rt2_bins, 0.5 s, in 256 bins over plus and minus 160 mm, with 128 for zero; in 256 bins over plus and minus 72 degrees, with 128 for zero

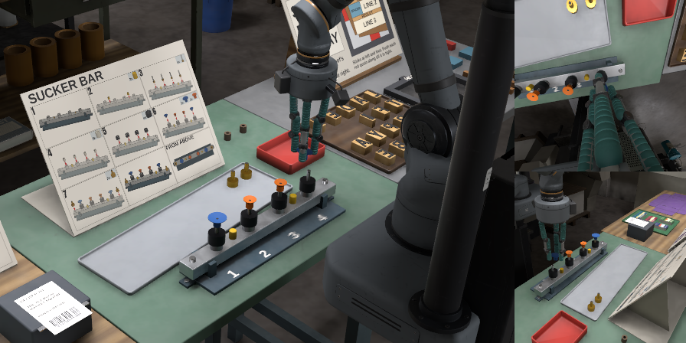R 452 -153 153, 1 0 -100, 55 -84 1, 30. Camera -469 1065 1046, 55 -64 -53, -74 -67 5

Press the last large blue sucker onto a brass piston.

0 121 124 118 128 128 128 197
